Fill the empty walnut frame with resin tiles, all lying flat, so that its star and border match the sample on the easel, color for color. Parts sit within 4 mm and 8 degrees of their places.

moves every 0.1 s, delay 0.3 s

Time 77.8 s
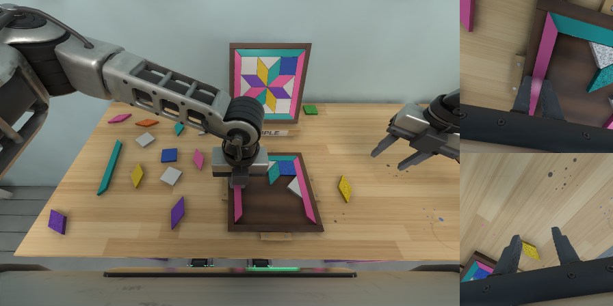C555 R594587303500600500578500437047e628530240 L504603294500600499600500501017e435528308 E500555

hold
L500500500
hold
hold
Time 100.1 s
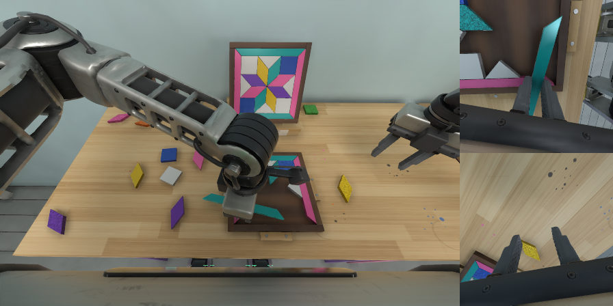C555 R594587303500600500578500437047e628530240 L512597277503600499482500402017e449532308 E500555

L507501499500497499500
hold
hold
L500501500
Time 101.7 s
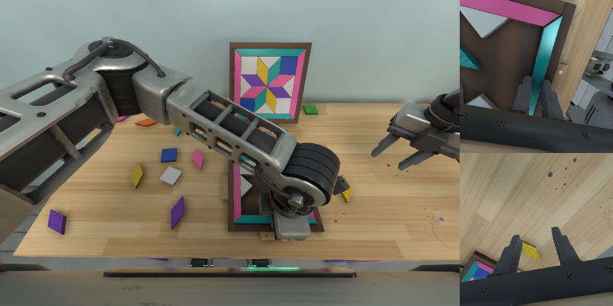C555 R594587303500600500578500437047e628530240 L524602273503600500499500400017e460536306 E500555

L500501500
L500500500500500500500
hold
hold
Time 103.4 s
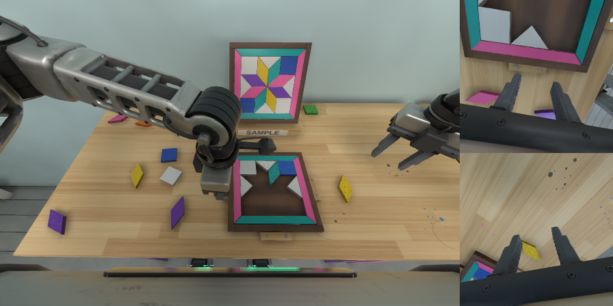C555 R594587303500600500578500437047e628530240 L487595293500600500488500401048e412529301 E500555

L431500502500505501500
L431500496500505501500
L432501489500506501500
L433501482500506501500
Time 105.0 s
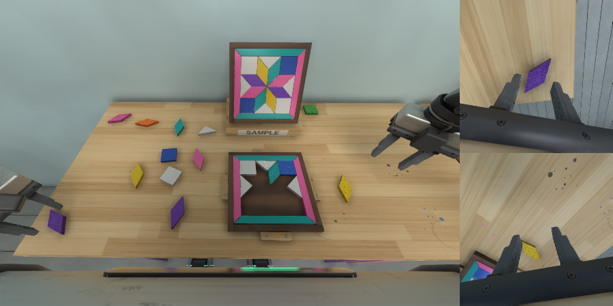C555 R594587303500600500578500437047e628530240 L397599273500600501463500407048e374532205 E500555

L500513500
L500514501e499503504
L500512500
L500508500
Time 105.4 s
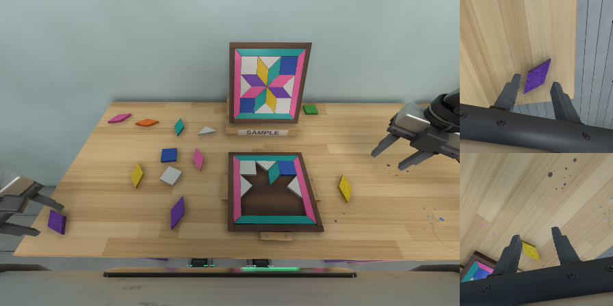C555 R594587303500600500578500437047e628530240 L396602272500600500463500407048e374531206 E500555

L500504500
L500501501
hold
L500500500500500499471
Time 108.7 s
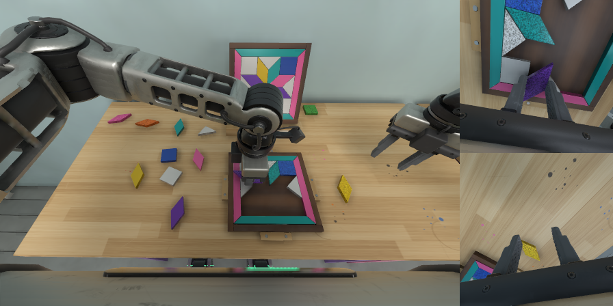C555 R594587303500600500578500437047e628530240 L513599298499600500498500400030e440532308 E500555

hold
hold
L500501500
L500503500
L499505500
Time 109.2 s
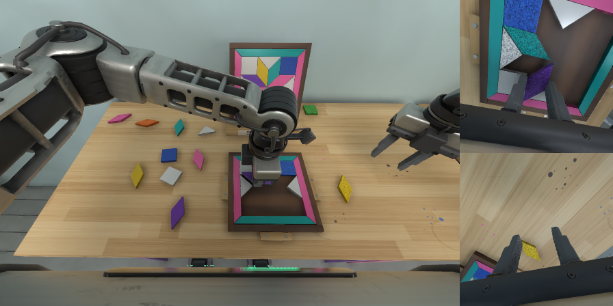C555 R594587303500600500578500437047e628530240 L516600298500600501499501400030e445533308 E500555

L499505500
L500505500
L499504501
L498504501
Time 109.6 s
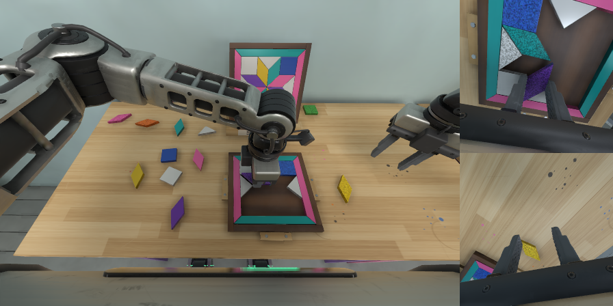C555 R594587303500600500578500437047e628530240 L516601298500600501499501400030e445534308 E500555

hold
L500500500500500500510
L501499500500500500508
hold
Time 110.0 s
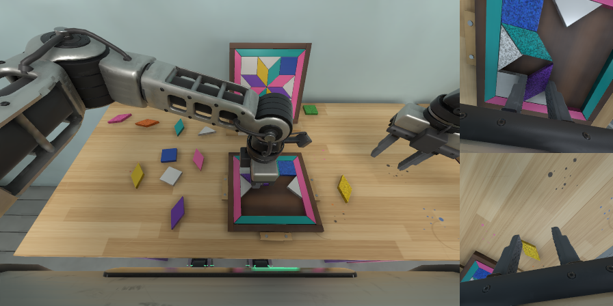C555 R594587303500600500578500437047e628530240 L515603298500600501499501400030e445534308 E500555

hold
hold
hold
L499494500
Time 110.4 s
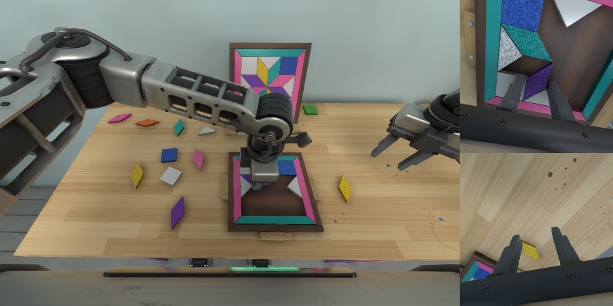C555 R594587303500600500578500437047e628530240 L516603298500600501499501400038e445534308 E500555

L498488500500500500518
L491485503
L479484508500499500500
L461488514500497500500
L445494519500496500500
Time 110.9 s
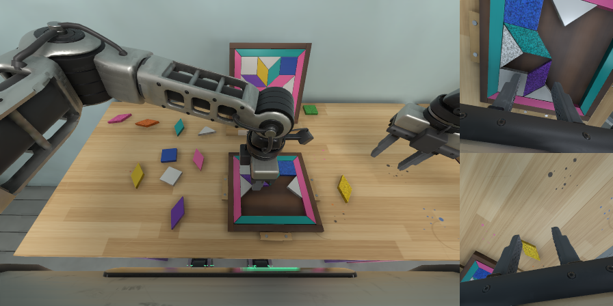C555 R594587303500600500578500437047e628530240 L514599299500600501499501400056e443532308 E500555

L436498521499497500500
L434500522499497501500
L433503523500496501500
L434506523500496501500
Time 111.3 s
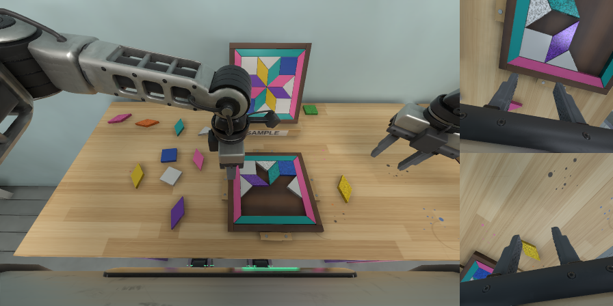C555 R594587303500600500578500437047e628530240 L492595306501600501504500400056e420529305 E500555

L438508521500496501500
L446508518500497501500e465499473
L463506512500498500500e478498481
L481503507
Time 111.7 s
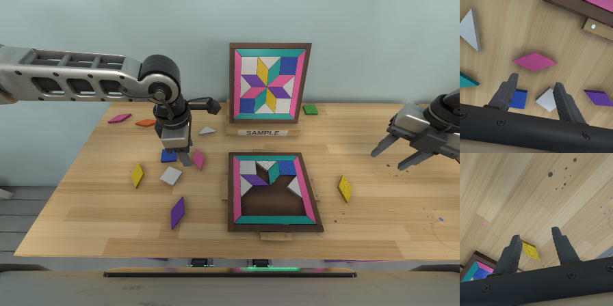C555 R594587303500600500578500437047e628530240 L464597316500600500510500400056e397529292 E500555

L492502503
hold
hold
hold
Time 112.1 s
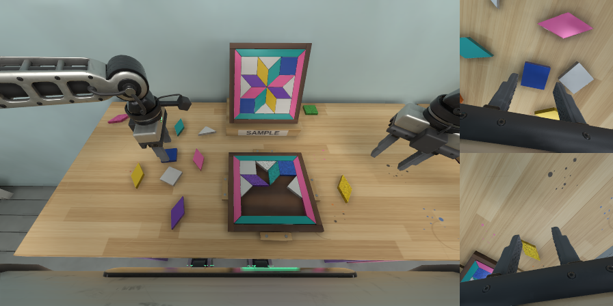C555 R594587303500600500578500437047e628530240 L453599320500600500511500401056e390529286 E500555

hold
L501506501
L501512501
L501514500
L501512500
L500508500
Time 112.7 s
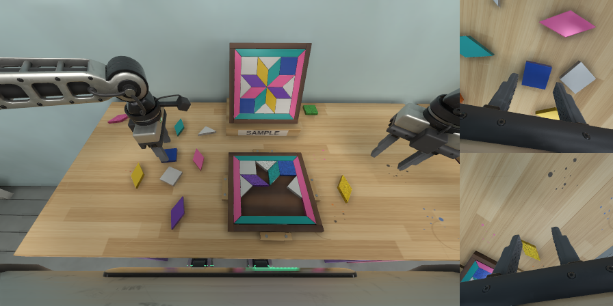C555 R594587303500600500578500437047e628530240 L453601320500600500511500401056e391530287 E500555

L500504500
hold
hold
L499500500500500501475
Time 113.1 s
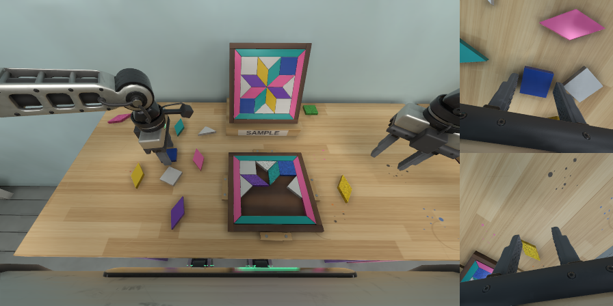C555 R594587303500600500578500437047e628530240 L453605320500600500511500401056e391532287 E500555

hold
hold
hold
hold
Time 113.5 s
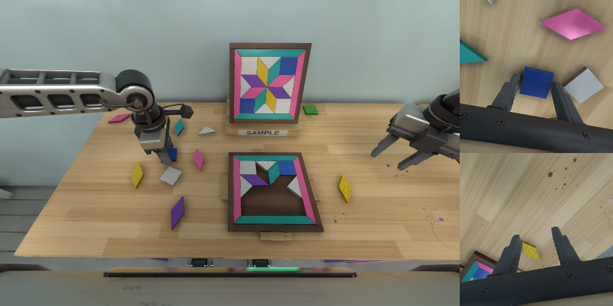C555 R594587303500600500578500437047e628530240 L453605320499600500511500401044e391532287 E500555

hold
L501494500
L502487500
L507482496
L515481489499501500500
L529485480500502500500
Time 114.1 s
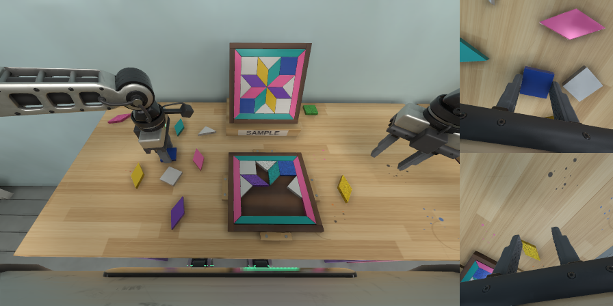C555 R594587303500600500578500437047e628530240 L453603320499600501511501401044e391531287 E500555

L542492472500502500500
L549497469500503500500e533499526
L550500467499503500500e538500526
L550500466500503500500e545501525
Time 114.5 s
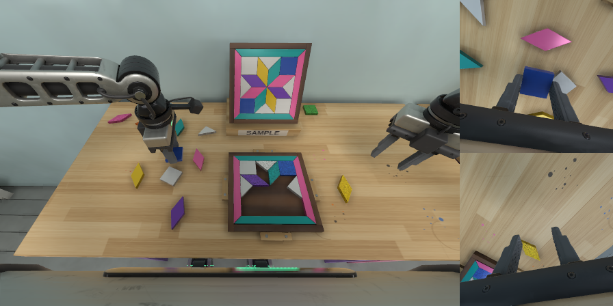C555 R594587303500600500578500437047e628530240 L465597312499600501509501400044e397529292 E500555

L551500466500503499500e550503523
L551502466500503499500
L550505466499503500500
L547506468500503500500
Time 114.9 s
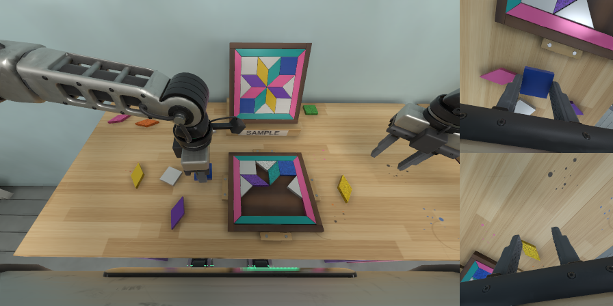C555 R594587303500600500578500437047e628530240 L487596297499600501505501400044e417529304 E500555

L541506473500502499500
L527505482500501499500
L514503490500501499500
L505501496
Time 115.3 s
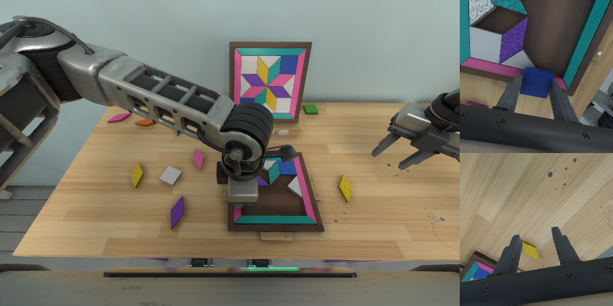C555 R594587303500600500578500437047e628530240 L508598283499600500501500400044e441532308 E500555

hold
hold
L500501501
L500504500
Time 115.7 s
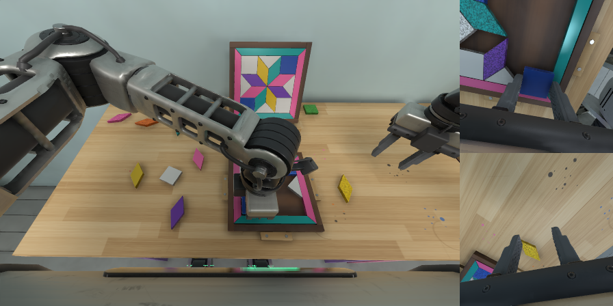C555 R594587303500600500578500437047e628530240 L511599281500600500500500400044e446533308 E500555

L500505500
L500505500
L500505500
L499505500
L499503500
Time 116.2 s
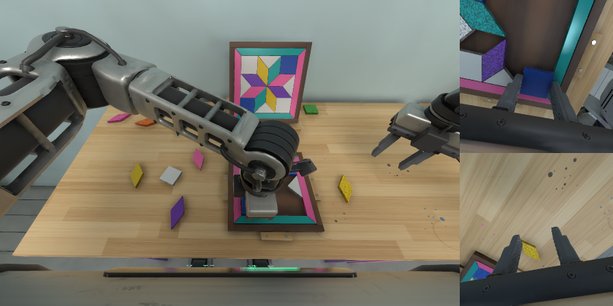C555 R594587303500600500578500437047e628530240 L511601281500600500500500400044e446534308 E500555

hold
L500500500500500500510
L500500500500500500508
hold
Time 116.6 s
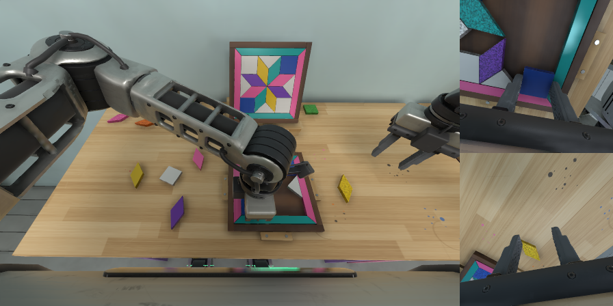C555 R594587303500600500578500437047e628530240 L511602281500600500500500400044e446535308 E500555

hold
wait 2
L500495500
L499489501500500500496
L492484505
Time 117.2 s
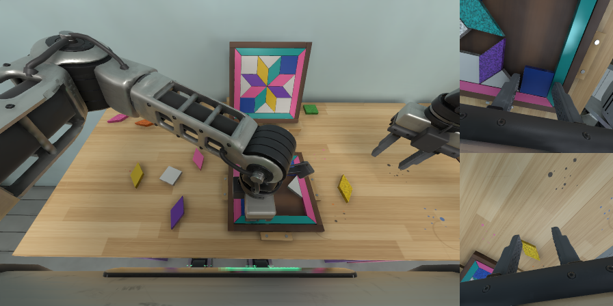C555 R594587303500600500578500437047e628530240 L511602281500600500500500400052e446535308 E500555

L483484511
L469488523500499500500
L456494532500498501500
L448498537499497501500
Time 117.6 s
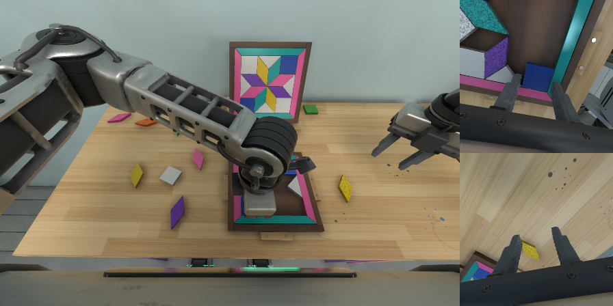C555 R594587303500600500578500437047e628530240 L509597282500600500500500400048e441532308 E500555

L446499538499497500500
L445500538500498500500
L445500539501498500500e450494474
L446500539500497500500
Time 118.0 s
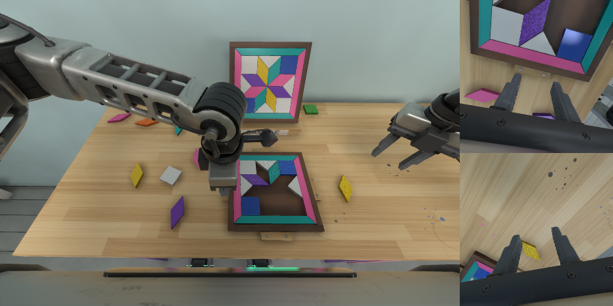C555 R594587303500600500578500437047e628530240 L489595296500600500503500400048e415529303 E500555

L446500539500497501500
L446501539500498501500
L446500539501498500500
L446500539501498500500
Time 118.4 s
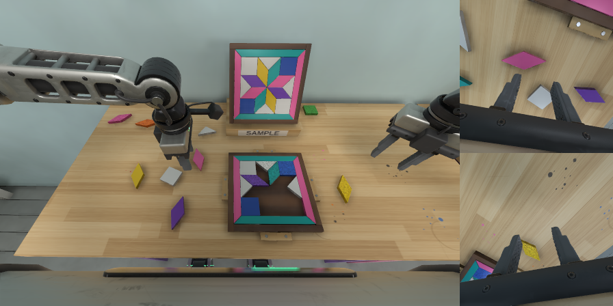C555 R594587303500600500578500437047e628530240 L468595311500600500506500400048e399529294 E500555

L445500539500497501500
L446500539500497501500
L446500539500498500500
L446503539501498500500e501500502
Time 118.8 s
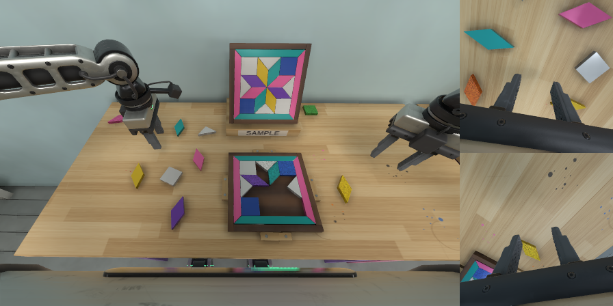C555 R594587303500600500578500437047e628530240 L444595329500600500510500400048e388529284 E500555

L447506538501498501500e507501508
L451507536500498501500
L457508532500498500500
L471507522
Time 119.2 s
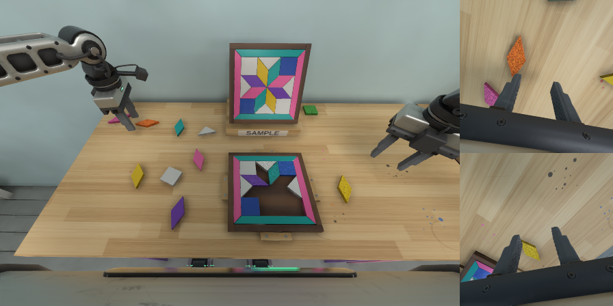C555 R594587303500600500578500437047e628531240 L417596348500600500514500401048e388529284 E500555

L486504512501499501500
L496501505
hold
hold
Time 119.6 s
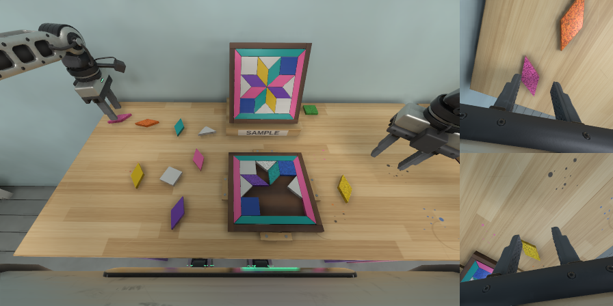C555 R594587303500600500578500437047e628530240 L401599359501600499517499401048e393532289 E500555

L500507501
L500513502
L501514501
L501512500
